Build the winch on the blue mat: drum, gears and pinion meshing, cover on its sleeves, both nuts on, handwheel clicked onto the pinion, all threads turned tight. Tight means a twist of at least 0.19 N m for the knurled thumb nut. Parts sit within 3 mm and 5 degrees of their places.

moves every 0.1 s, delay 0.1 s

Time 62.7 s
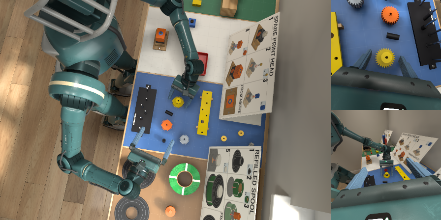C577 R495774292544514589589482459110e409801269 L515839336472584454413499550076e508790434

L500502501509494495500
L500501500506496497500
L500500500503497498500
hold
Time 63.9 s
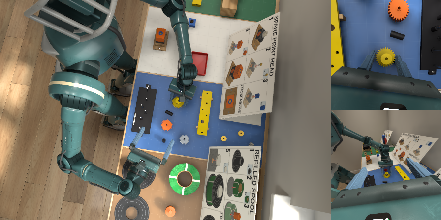C577 R495774292544514589589482459110e409801269 L515839337485592464408500540055e510787431

hold
hold
L499490500
L499477500
L500462500
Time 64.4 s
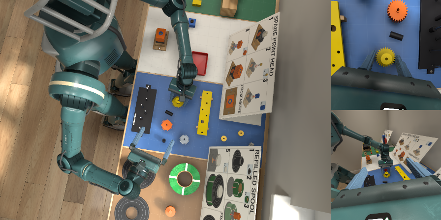C577 R495774292544514589589482459110e409801269 L515837337485592464408500540054e510787431

L497456499500499500500
L481465499500495500500
L463480500500490500500
L453492501500487500500
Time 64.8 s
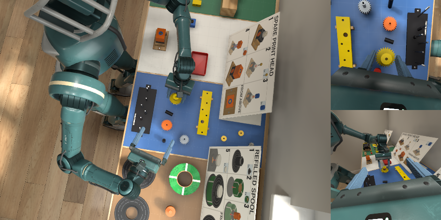C577 R495774292544514589589482459110e409801269 L510821337487592463406500535054e514781431

L450498501500487501500
L449501500501487501500
L451501500501487500500e488518486
L462504501500489500500e488517489
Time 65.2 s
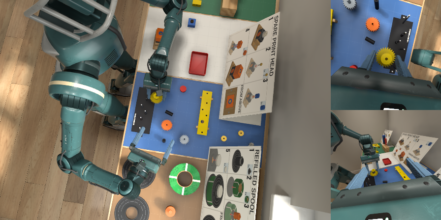C577 R495774292544514589589482459110e409801269 L488820337494592462401500516054e511786430

L475508501500493501500
L488508500500497501500
L496506499500499500500
hold
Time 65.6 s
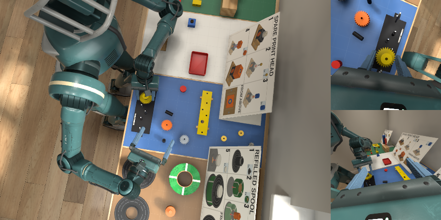C577 R495774292544514589589482459110e409801269 L479823338497592461400500507054e507791427

hold
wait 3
L500501501
L501503502
L501505503
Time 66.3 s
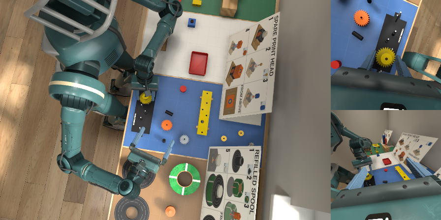C577 R495774292544514589589482459110e409801269 L479823338497592461400500506054e507791427

L501505503
L501505502
L501505501
L501506500
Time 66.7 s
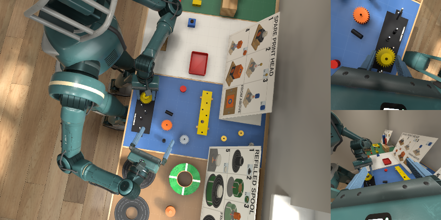C577 R495774292544514589589482459110e409801269 L480826339497592461400500506054e507792429

L500506500
L500506500
L500506500
L500506500
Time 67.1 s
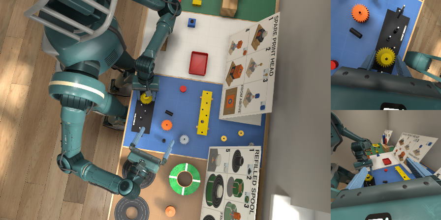C577 R495774292544514589589482459110e409801269 L480828339497592461400500506054e506793430

L500506500
L500506500
L500506500
L500505500
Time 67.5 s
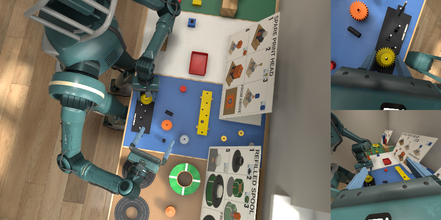C577 R495774292544514589589482459110e409801269 L480831339497592461400500506054e505794430

L500505500
L500506500
L500506500
L500506500
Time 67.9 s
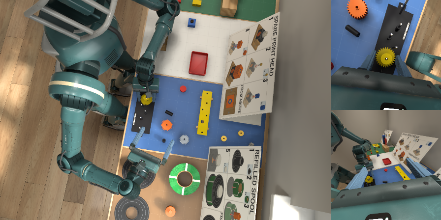C577 R495774292544514589589482459110e409801269 L480833339497592461400500506054e505795431

L500506500
L500506500
L500506500
L500506500
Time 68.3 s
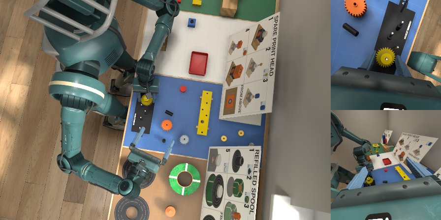C577 R495774292544514589589482459110e409801269 L479836339497592461400500506054e504795431

L500505500
hold
hold
R501502496498502502500 L500502501501500500511
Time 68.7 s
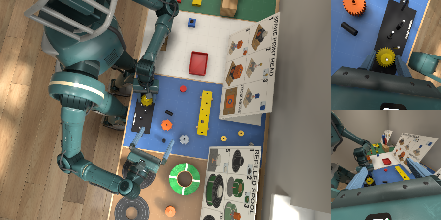C577 R495774293544514589589482459110e409801269 L479837339497592461400500506054e503796432

R502505491497504505500 L500500501
R502508486495506508500 L500491500500500500500
R502510482493508510500 L500479499
R503511480492510511500 L500468499
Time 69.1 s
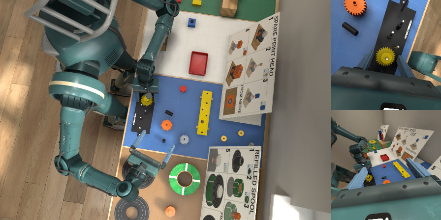C577 R496777288548523585588488454110e408799268 L479835339497592461400500506065e504796431

R503512479492510511500 L501462498500500500472
R503512479492510511500 L511468488499499500500
R502512479492510512500 L522478477
R502512479492510512500 L530489469499498501500
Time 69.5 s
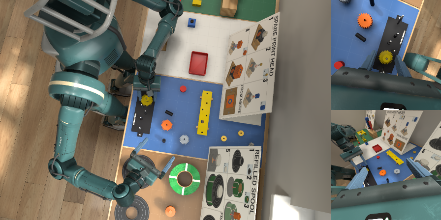C577 R497782279554541573581495442110e404793264 L483821335498592460400500505048e508791427

R502511479492510511500 L533495465
R502511479492509511500 L535498464499498500500
R502511479492509511500 L536498463498498499500
R502512478491510512500 L536499463498498499500
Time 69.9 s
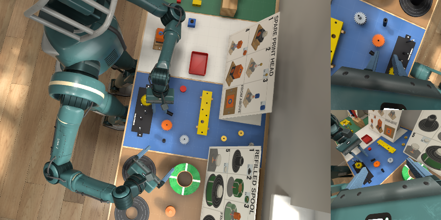C577 R498787270555558560573501431110e403787259 L497819320498592460400499503037e509785417

R501511478491510512500 L536499463498498500500
R501511479492510511500 L536499463498498500500
R501511479492510511500 L535500463498498499500
R500511479492510511500 L533503466498498499500
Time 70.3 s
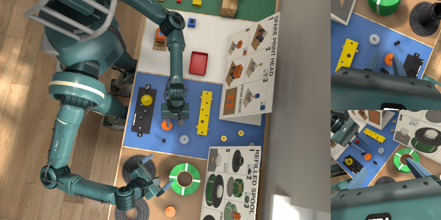C577 R499792261552574543561504421110e403780255 L512818304499591458400499500037e508780404

R500511478492510512500 L529508471498498499500
R500511478492509512500 L519514482
R500510479492509511500 L509517491
R500509480492509511500 L503514497
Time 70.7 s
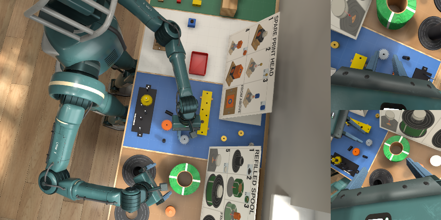C577 R499797251543586527549503413110e405773251 L522822294500590456400500498037e504775392

R500509480492509510500 L501508500500499500500
R500507485494507508500
R499504490496505505500 L500501500
R499502495498502503500
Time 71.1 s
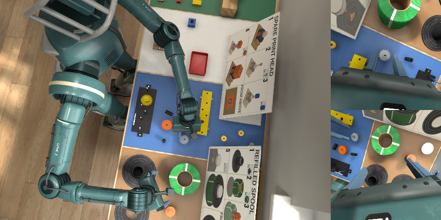C577 R499800244533593514538500407110e408766248 L522825294501590456400500498037e503776391

hold
R500500500500500500500
hold
hold
L500508499
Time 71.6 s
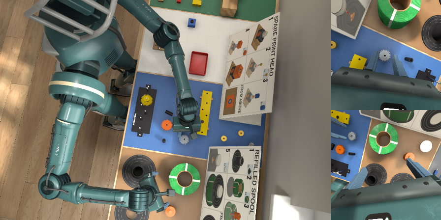C577 R499800243532594512537500407110e408765247 L522825293501590456400500498037e503776390

L499516498
L499519498
L500518499e497502498
L501513500e500499499
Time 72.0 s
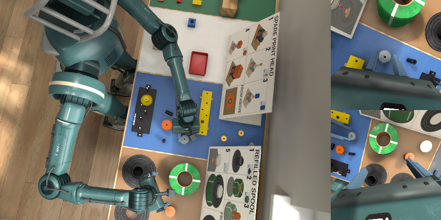C577 R499800243532594512537500407110e408765247 L522832293501590456400500498037e501777389

L501506500e501497500
L500502500
L500501500
hold
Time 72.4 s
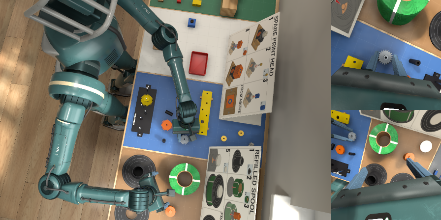C577 R499800243532594512537500407110e408765247 L522834293501590456400500498037e501776389

L500500500500501499463
hold
L500500500500500500500
hold
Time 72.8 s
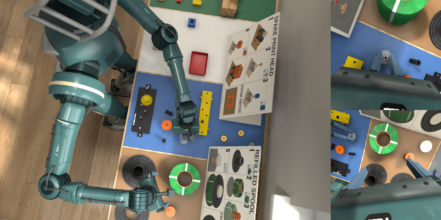C577 R499800243532594512537500407110e408765247 L522834293501590456400501499019e501776389

hold
hold
hold
hold
L500489500
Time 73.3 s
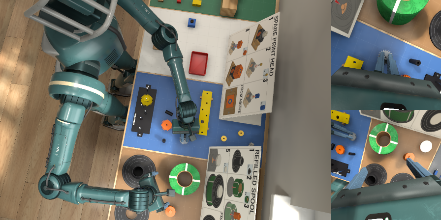C577 R499800243532594512537500407110e408765247 L522834293501590456400500498010e501776389

L500475500
L500461500
L497454502
L483465513
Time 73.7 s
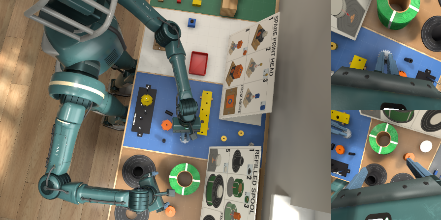C577 R499800243532594512537500407110e408765247 L522822293501590456400500498010e504773390

L468482525
L460495532
L457500534
L456501534
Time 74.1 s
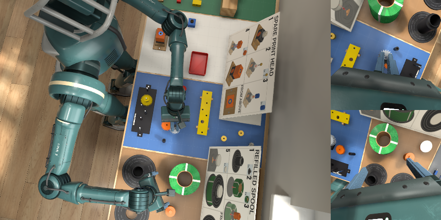C577 R499800243532594513537500407110e408765247 L509815304502590456400501498010e511773401

L456502534
L456502534500501500500e500514522
L456502534
L457501533
